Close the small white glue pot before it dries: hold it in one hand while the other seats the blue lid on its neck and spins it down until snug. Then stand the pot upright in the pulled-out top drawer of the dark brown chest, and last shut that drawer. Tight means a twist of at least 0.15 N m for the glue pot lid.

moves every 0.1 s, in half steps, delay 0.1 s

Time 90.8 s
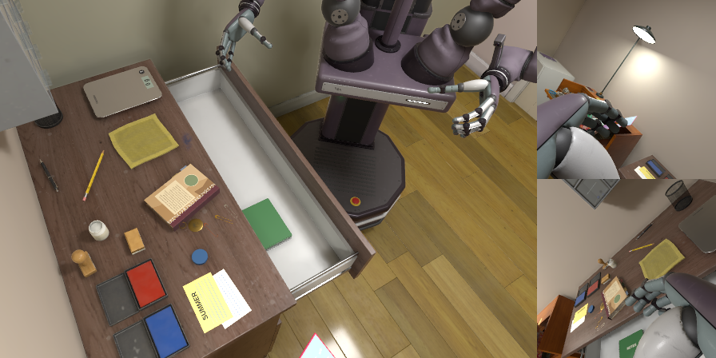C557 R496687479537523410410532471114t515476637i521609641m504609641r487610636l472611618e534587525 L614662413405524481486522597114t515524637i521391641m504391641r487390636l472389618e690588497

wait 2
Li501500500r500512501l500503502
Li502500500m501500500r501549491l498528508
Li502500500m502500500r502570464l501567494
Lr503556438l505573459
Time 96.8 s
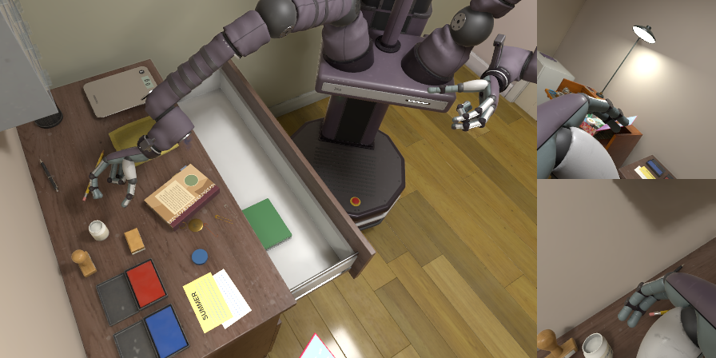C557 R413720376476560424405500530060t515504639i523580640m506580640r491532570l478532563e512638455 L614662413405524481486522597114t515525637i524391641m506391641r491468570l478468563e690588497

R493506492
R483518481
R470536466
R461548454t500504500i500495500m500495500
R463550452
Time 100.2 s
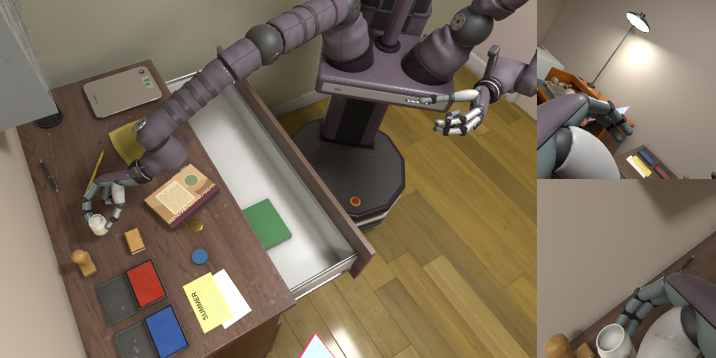C557 R408722363465560428410500544033t515516640i524564641m506563640r491537557l477536552e511651451 L605668411403523494498518598078t515507641i524414641m506414641r491468570l478468563e690592478

R598448534500526500500t502519496i498489496m500491496 L428552477508530503500t500492499i500505500m500505500
R615470538500522500500 L428552477508530503500t500490500i500504500
R627482544502518500500 L428552477508530503500t500497500i500504499m500504499l500500499
R633492547502516502500e629436473 L428552477508528503500t500486500i499510499m500509498r500499497l500500497
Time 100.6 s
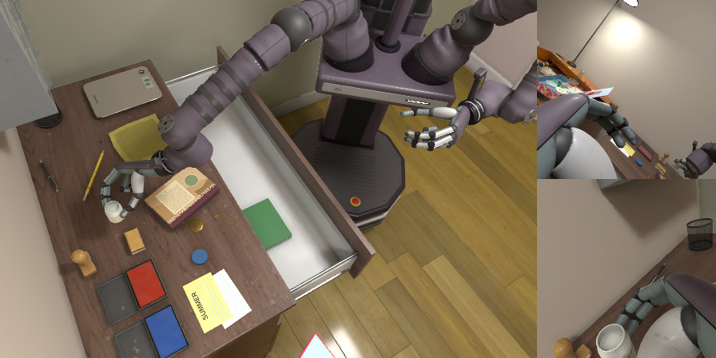C557 R424714368456560434417501556032t515516640i524564641m507563640r491537557l477536552e529636446 L593677407403520511514514598063t515498640i524420641m506420641r491468570l478468563e687600459

R638494549502512502500e631444479 L428552475508528503500t500499500i500502500m500502500r501500500l500501500
R638498549500510500500e629452487 L426552475508528503500t500488499i500504499m500504499r500500498l500500499
R638498549500508500500 L426552475508530503500t500505499i500495500m501495501r500501502l500500501
R636498549 L426552477508528503500t500505500l500500501
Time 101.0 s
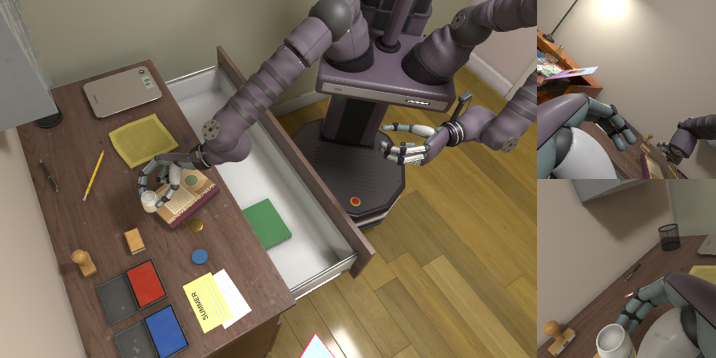C557 R445713376451560437421500561032t515516639i523564641m507563640r491537557l477536552e550627444 L581686404406517528530510595048t515488640i523426640m506426639r491468568l478468561e681610443

R636498549502504500500 L426552477508528503500
R636498549 L426552477508528503500
R636498549e610468523 L424552477508530503500
R636500549 L424552477508530503500
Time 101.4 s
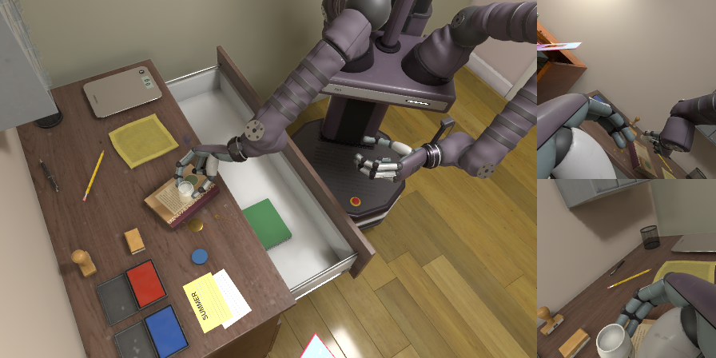C557 R466713384450560438422500563032t515516639i523564641m507563640r491537557l477536552e568621447 L569694400412513545546506589060t515496640i523421640m507421640r491468570l478469563e671622431

R638500549 L424552477508528503500
R636500549 L424552477508528503500
R636500549e593476544 L422554477508528503500
R636500549e589478548 L422554477508528503500
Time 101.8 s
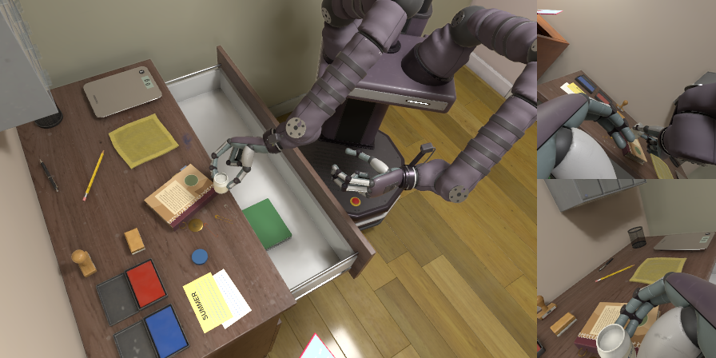C557 R488713391450560438422500563032t515516639i523564641m507563640r491537557l477536552e584616453 L558702397420508560560503580060t515496640i523421640m507421640r491468570l478469563e659636423

R635500547 L422554477508528503500
R635500547 L422552477508528503500
R638500549 L422552477508528503500
R625500546 L429548481506526502500
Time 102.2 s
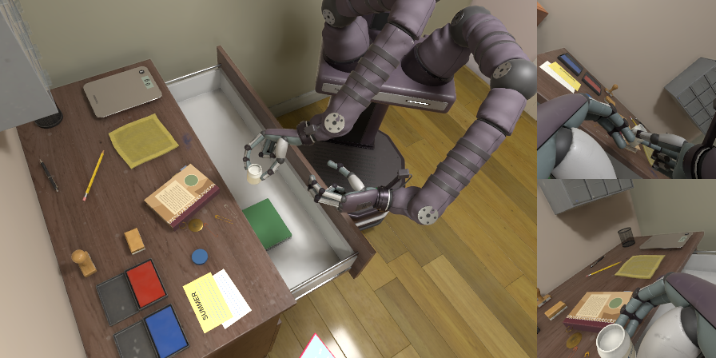C557 R510713399450560438422500563032t515516639i523564641m507563640r491537557l477536552e597612462 L545711393431503573573501569060t515496640i523421640m507421640r491468570l478469563e643653419

R605500539e551488545 L441540486506522502500
R572500527 L459528491504514502500
R543500515
hold
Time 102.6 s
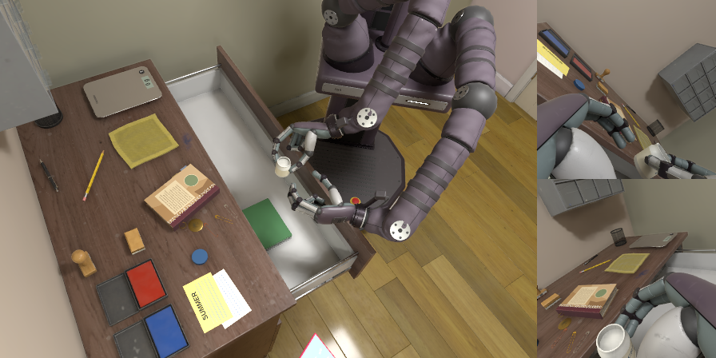C557 R526713405450560438422500563032t515516639i523564641m507563640r491537557l477536552e604610469 L537718391441500581581500559060t515496640i523421640m507421640r491468570l478469563e633668420

hold
L498498502
R500498502
hold
hold
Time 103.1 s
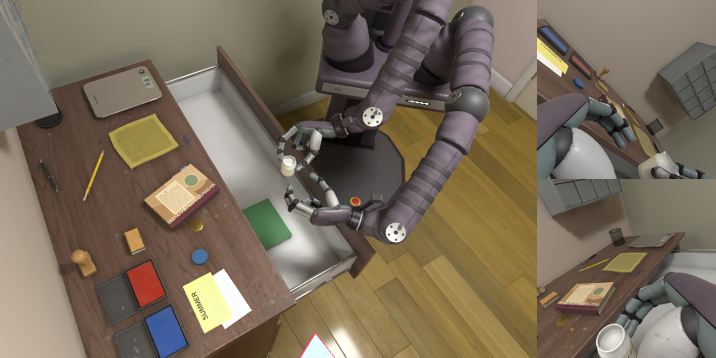C557 R527713405450560438422500563032t515516639i523564641m507563640r491537557l477536552e604610469 L536718390441500581581500559060t515496640i523421640m507421640r491468570l478469563e632669420

hold
R498500502 L502496504
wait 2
L500498502
hold
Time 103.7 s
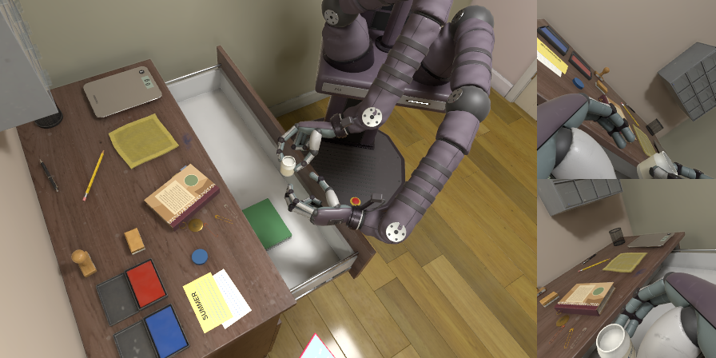C557 R527714405450560438422500563032t515516639i523564641m507563640r491537557l477536552e604610469 L536718391441500581581500559060t515496640i523421640m507421640r491468570l478469563e633668420

hold
L493498511
L485500521t500495500i500504501m500504500
L474500532t500492499i500503500m500503499r500499499l500500499
L469500540t500496500i500503500m500503500r500499500l500499500
L469498542t500493499i500503499m499503499r500500499l500500499
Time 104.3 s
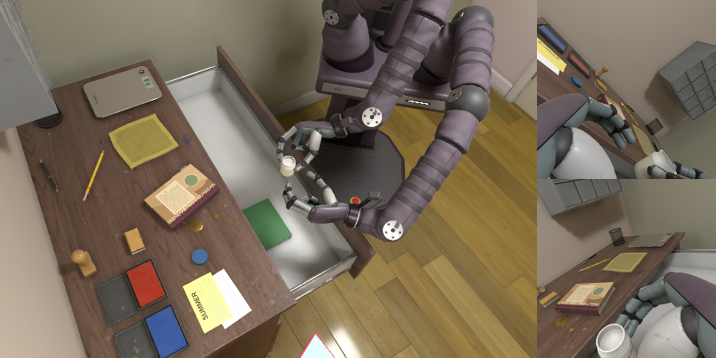C557 R527714405450560438422500563032t515516639i523564641m507563640r491537557l477536552e604610469 L533718394441500581581500559051t515490639i523424640m507424640r491468570l478469562e631667421

L471498540t499500500i501504500m500504500r500500501l500500501
L476498536t499500500i501504500m500504500
L478498534t500500501i500504501m500504501
L486498525t500498500i500504500m500504500
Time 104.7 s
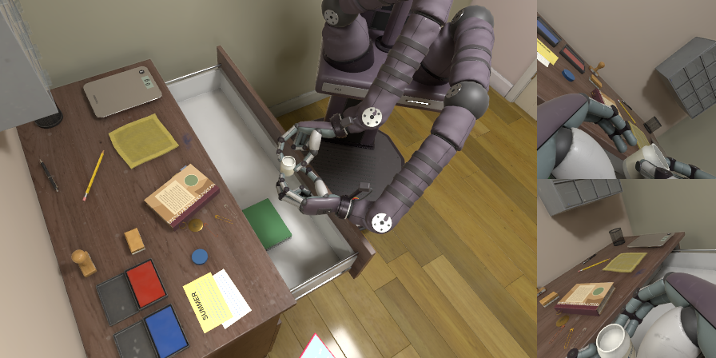C557 R527714405450560438422500563032t515516639i523564641m507563640r491537557l477536552e604610469 L529718400441500581581500559045t515488639i524429640m506429640r491468571l478468563e630665421

L491498515t500497500i500505500m500504500
Lt500496500i500505500m500505500
Lt500496500i500505500
Lt500499500i500501500m499500500r500500499
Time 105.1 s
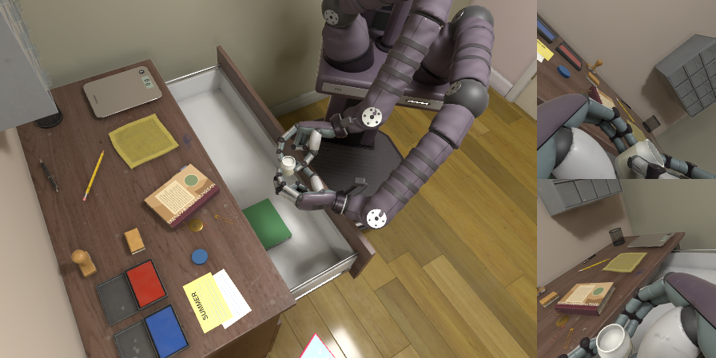C557 R527714405450561438422500563032t515516639i523564641m507563640r491537557l477536552e604610469 L527718402441500581581500559037t515486640i524434641m506433640r491468571l478468563e630664421

Lt501489498i499505498m500504498r500500497l500500498
Lt502479496i498510497m500509497r500500496l500500497
Lt502474494i498513496m500512496r500500496l500500497
Lr500500496l500499497
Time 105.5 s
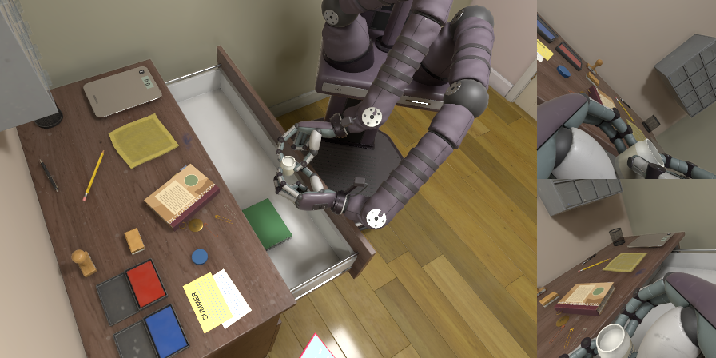C557 R527714405450561438422500563032t515516639i523564641m507563640r491537557l477536552e604610469 L527718402441500581581500559034t515483639i524435640m506434640r491467566l478468560e630664421

Lt502474494i498515496m499513495r500499496l500499497
Rt501510499i500495499m499496499 Lr500499497l500499497
Rt501500500i500499500m500499500 Lr500499497l500499497
Rt500498500i500502500m500502500 Lr500499497l500499497
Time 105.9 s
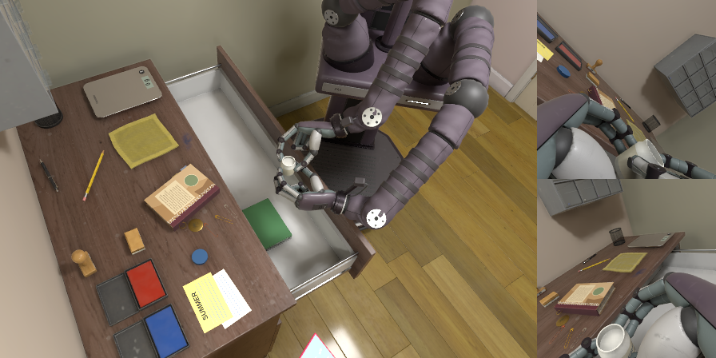C557 R527714405450561438422500563034t515515640i524564641m506563640r491537557l477536552e604610469 L527718402441500581581500559034t515483639i524435641m506435640r491466562l478467556e630664421

Rt500496500i499504500m501504500
Rt500494500i500508500m500509500r500498503l500499503 Lr500499497l500499497
Rt500496500m500508500r500498506l501498505
Rt500499500r500498506l501498505 Li498514495r500498498l499499498
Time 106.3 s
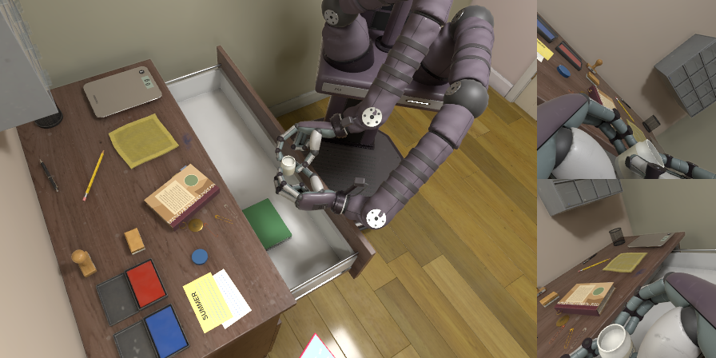C557 R527714405450560438422500563048t515509640i524572641m507572640r491535561l477534555e604610469 L527718402441500581581500559034t515484639i524435641m506435640r491465558l478466552e630664421

Rt500502500r500499507l500499506
R504492506t500495500i500507499m500507500r500498506l500498505
R511480513r500498505l500498504
R515464519500498500500
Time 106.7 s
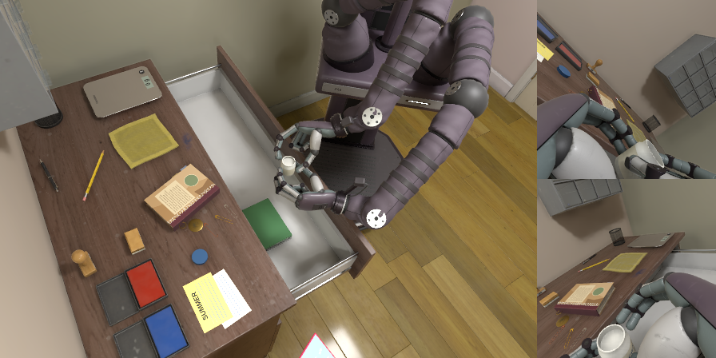C557 R527713406450561438422500563058t515506640i524578640m507579640r491532569l478532561e604609470 L527718402441500581581500559034t515484639i523435641m506435640r491463557l477465552e630664421

R516452523504496500500i500501500r500500501l500500501 Lt501473494m500512496l500499500
R501456508510488499500
R477472483518480499500
R453492457524472498500
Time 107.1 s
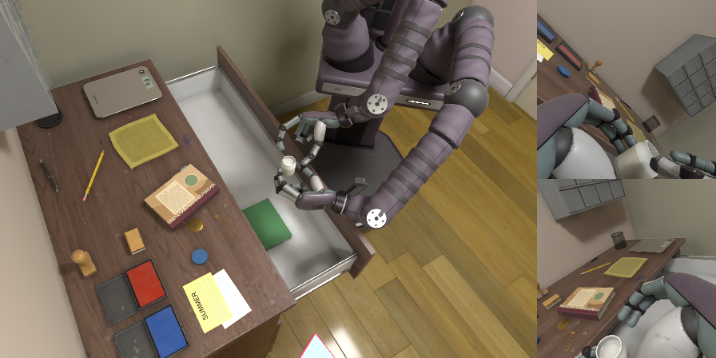C557 R528706407453564438419498559060t515505640i524580640m507580640r491532570l478532562e600603475 L527718402441500581581500559034t514484640i523436641m506435640r491463557l477464552e630664421

R438506440528466498500
R431512430530462498500e437506454
R429514429532462498500
R429514429532462498500
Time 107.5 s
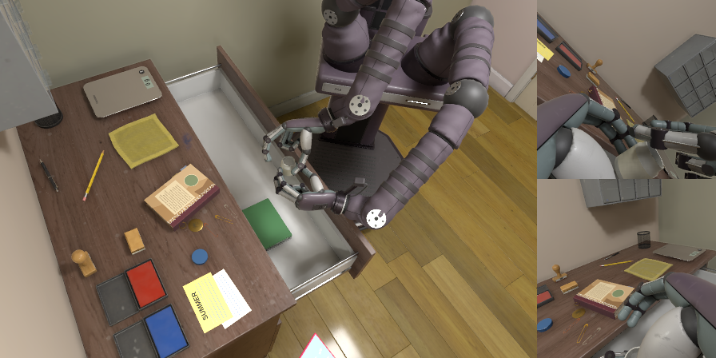C557 R518709396466574442409490541060t515505640i524580640m507580640r491532570l478532562e589603469 L527718402441500581581500559034t514484640i523436641m506435640r491463557l477464552e630664421

R429516427532462498500
R429516427532462498500
R423518423530462500500t504502500
R416524419530464500500t509505500
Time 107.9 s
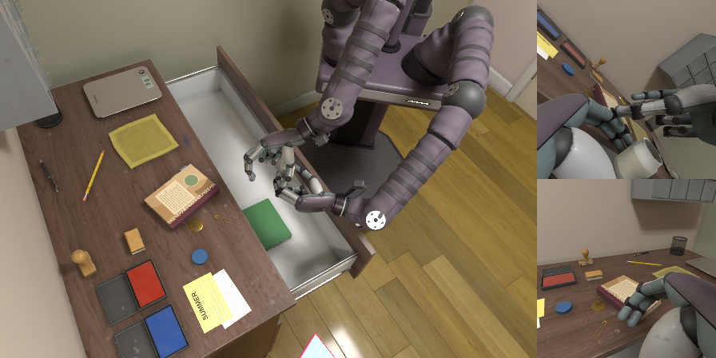C557 R508711385480585451402487517062t512503640i524580640m507580640r491532570l478532562e573602464 L527719402442498581581498558033t514482640i523434640m506434641r491463557l477464552e629665422

R424526419530464502500t504502500 Lt503474493i499514496
R429518423530462500500t500501500
R431516424530462498500t499500500
R429514425532462498500
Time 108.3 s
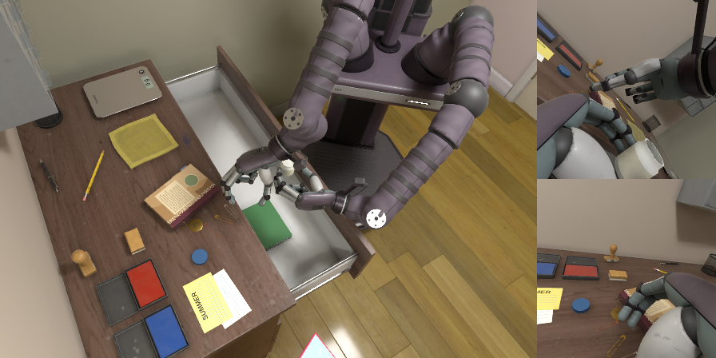C557 R496716372489593464401486494060t515505640i524580640m507580640r491532570l478532562e554608457 L527718402441500581581500559033t515483640i523434640m506434641r491463557l477464552e630664421

R431516422532462498500
R431516422532462498500
R431516422530460496500e394586475
R431516422530462496500e402602472
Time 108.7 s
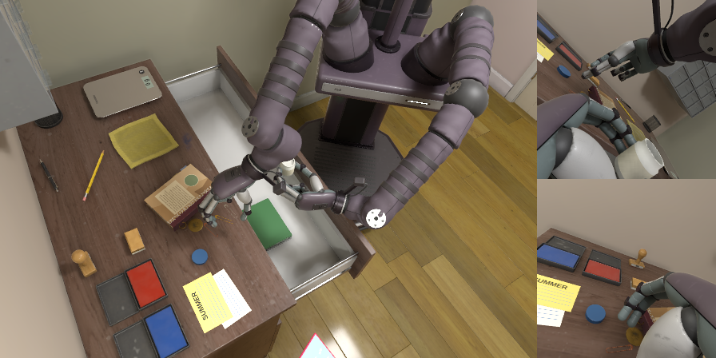C557 R485719360495598481405490471060t515505640i524580640m507580640r491532570l478532562e535619454 L527718402441500581581500559033t515483640i523434640m506434641r491463557l477464552e630664421

R433516420530460496500e412622466
R441516428528464496500e422632465
R450516441522470497500e438632468
R465512462516480497500e460608477
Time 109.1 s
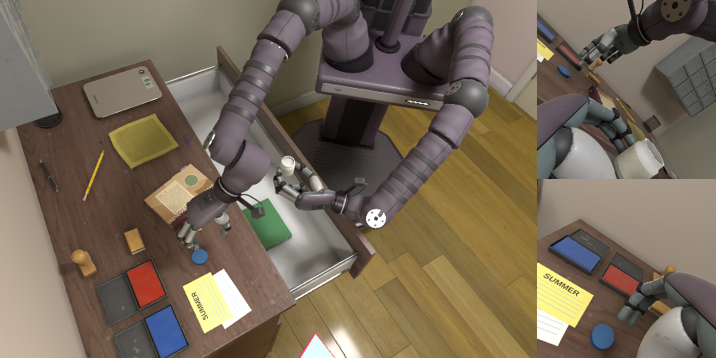C557 R475722349499600497413498451060t515505640i524580640m507580640r491532570l478532562e522638449 L527718402441500581581500559033t515483640i523434640m506434641r491463557l477464552e630664421

R483506481e479570485
hold
hold
R502498502
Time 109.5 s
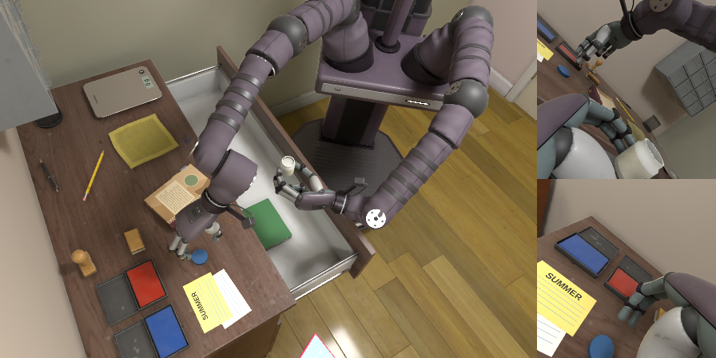C557 R472723346500600501415500447060t515505640i524580640m507580640r491532570l478532562e520646447 L527718402441500581581500559033t515483640i523434640m506434641r491463557l477464552e630664421

Lt504473493i498515495
R502500502
R500510502
R494524500
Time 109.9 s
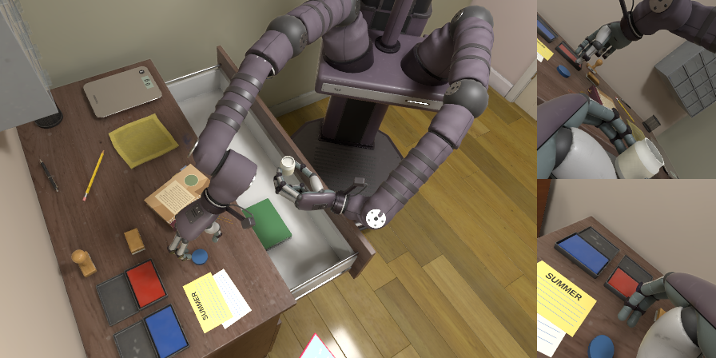C557 R472724346500600500415500447060t515505640i524580640m507580640r491532570l478532562e519646447 L527718402441500581581500559033t517483640i523434640m506435641r491463557l477464552e630664421

R488544501
R484558499t500504500i500496500m500495500
R486560501t500505500i500498500m500498500
R490554503i500496500m500496500
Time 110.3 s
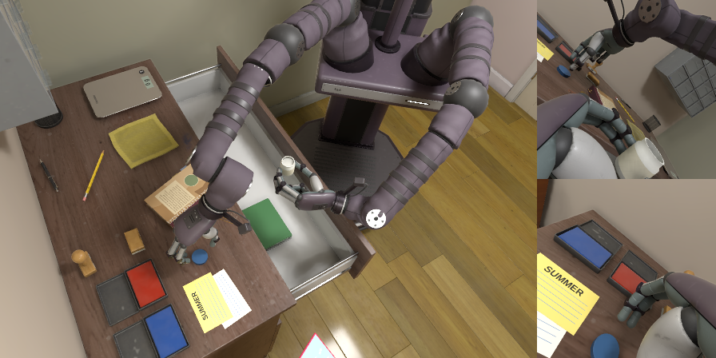C557 R469733346500600501415501447054t515508640i524577640m507577640r491532570l478532562e518653446 L527718402441500581581500559033t517483640i523434640m506435641r491463557l477464552e630664421

R496542502i500495500m500495500
R500532502t500501500
Rt500502500i500495500m500495500
Rt500502500i500496500m500495500 Lt501473493m500511495
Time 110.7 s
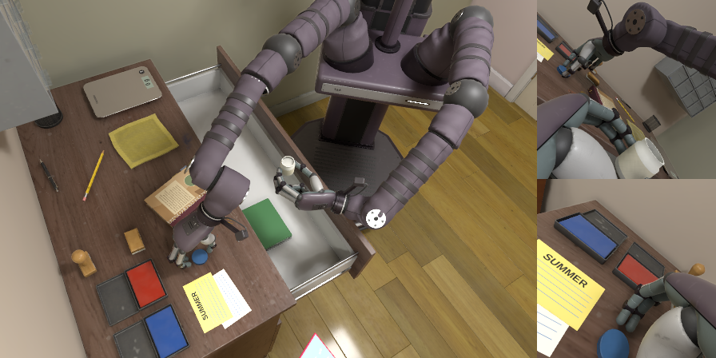C557 R469738346500600500415500447047t515510640i524571640m506571640r491532570l478532562e518657445 L527718402441500581581500559033t517483640i523434640m506435641r491463557l477464552e630664421

R504502504t500503500i500496500m500495500
Rt500504500i500496500m500495500
Rt500504500i500496500m500495500
Rt500505500i500496500m500495500
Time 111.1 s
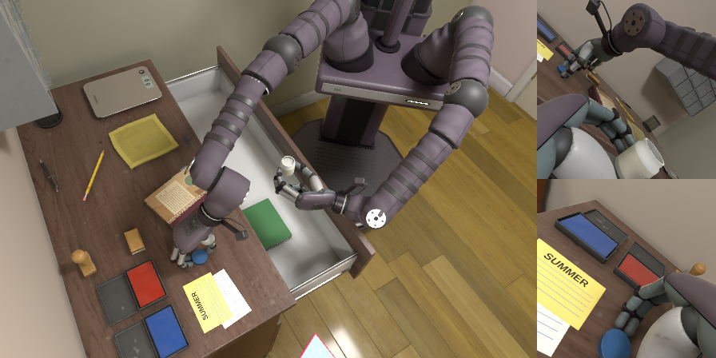C557 R469738346500600500415500447039t515511640i524567640m506564640r491532570l478532562e518657445 L527718402441500581581500559033t516483640i523434640m506434640r491463557l477464552e630664421

Rt500505500i500496500m500495500
Rt500501500i500496500m500499500
Ri500496500m500501500
Rt500505499i500499500m500498499
R502496504t501513499i499497499m500494498r500500497l500500498
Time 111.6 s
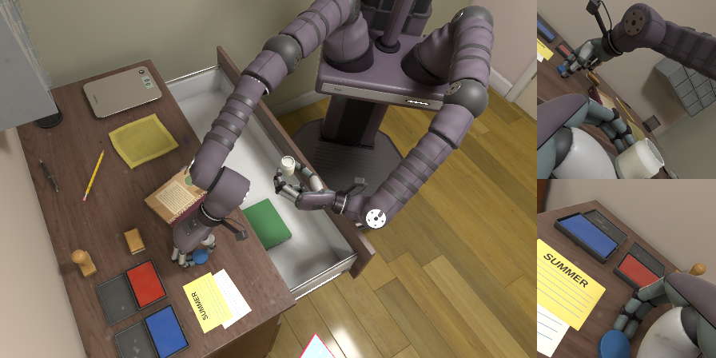C557 R469738346500600500415500447036t515511640i524563641m507562641r491532570l478532562e518657445 L527718402441500581581500559033t516483640i523434640m506434640r491463557l477464552e630664421

R504484504t501520497i498493498m499491497r500500496l500500497
R511460511500496500500t501520496i498492497m499491496l500501497
R524430522500488500500t501520497i499490497m500489496r500501496l500501497
R539406538500482500500t501519497l500501497 Lm500511497
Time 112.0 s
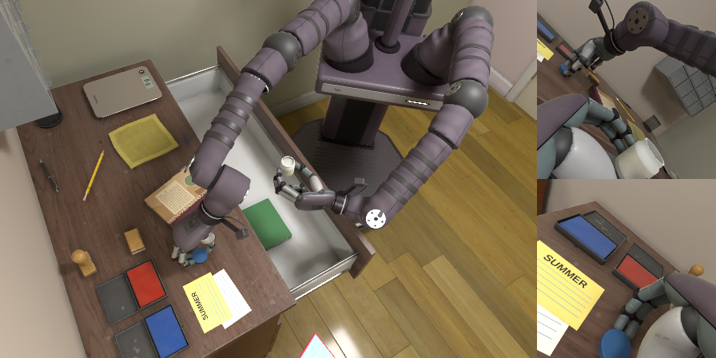C557 R470734347500600500416500446033t515514639i524563640m506562641r491533565l477533559e517652447 L527718402441500581581500559033t516483640i523434640m506434640r491463557l477464552e630664421

R551396551500478500500r500501497l500501497
R564398560500474500500r500501497l500501497
R575408567500472500500
R583422577500472500500r500501497l500501497
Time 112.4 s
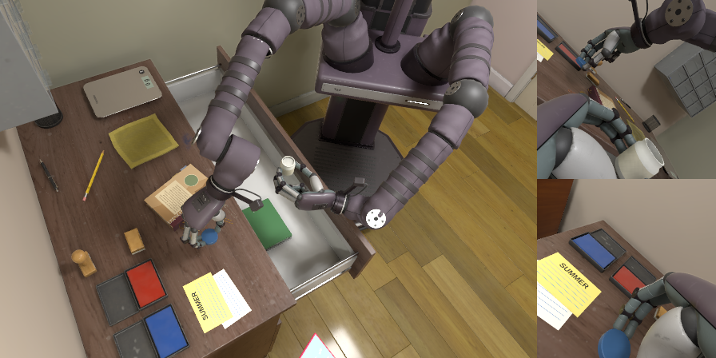C557 R479718355500600500424500435033t515514640i524562640m507562641r491534561l477534555e517629457 L527718402441500581581500559033t516483640i523434640m507434641r491463557l477464552e630664421

R590436584500474500500
R594444590502474500500r500501498l500501498
R596450592502472500500
R596450594502472498500r500502498
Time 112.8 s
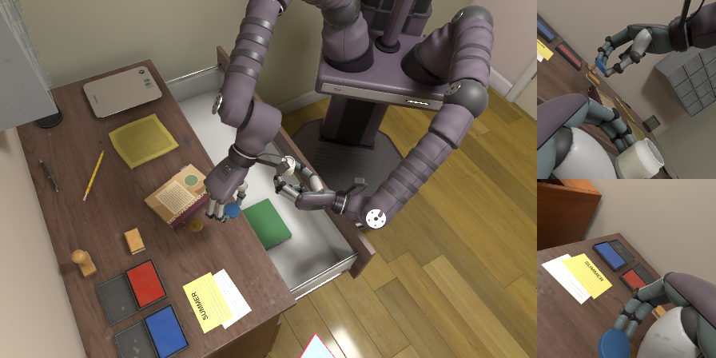C557 R493708369499600500435499424033t515514640i524562640m507562641r491535559l477535552e519611471 L527718402441500581581500559033t516483640i523434640m507434641r491463557l477464552e630664421

R596452594502472498500
R596454594502474498500
R594456592502474500500
R592464586502474500500
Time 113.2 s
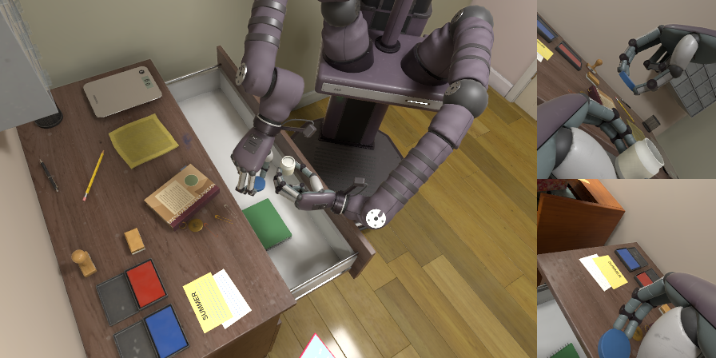C557 R508701384500600500447500415033t515514640i524562640m507562641r491537557l477535552e522600487 L527718402441500581581500559033t516483640i523434640m507434641r491463557l477464552e630664421

R584478581500476500500
R575498571502478500500
R564516562502482498500
R553526551502484498500
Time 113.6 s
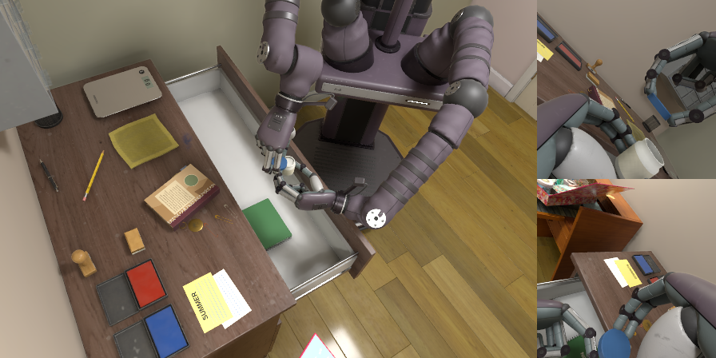C557 R520699397499600500458500409033t515514640i524562640m507562641r491537557l477535552e525594497 L527718402441500581581500559033t516483640i523434640m507434641r491463557l477464552e630664421

R541528539500488498500
R528520528500492500500 Li498516495
hold
R509504507
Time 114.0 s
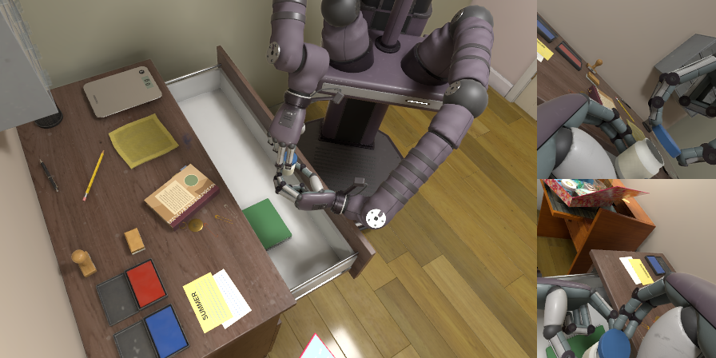C557 R526703402500600500464500407033t515514640i524562640m507562641r491537557l477535552e526593499 L527718402441500581581500559033t516483640i523434640m507434641r491463557l477464552e630664421

hold
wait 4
R504498502
hold
hold
